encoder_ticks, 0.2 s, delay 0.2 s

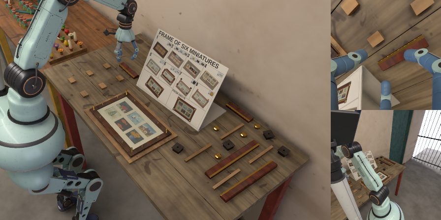R joints -8 24 93 -4 64 -11, 454 56 111, -18 -7 -98, 91 36 -19, 64, tips 0 -40 146, 35 20 147, -35 20 147. Torso joints 220. Base. Camera -273 -1152 1075, 46 56 -69, 78 -63 1
1955,2322,3102,2000,2781,1923,64,0,-40,146,35,20,147,-35,20,147,220,0,0,2048

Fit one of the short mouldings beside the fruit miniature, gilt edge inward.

1931,2340,3116,2030,2637,2182,65,0,-40,146,35,20,147,-35,20,147,220,0,0,2048
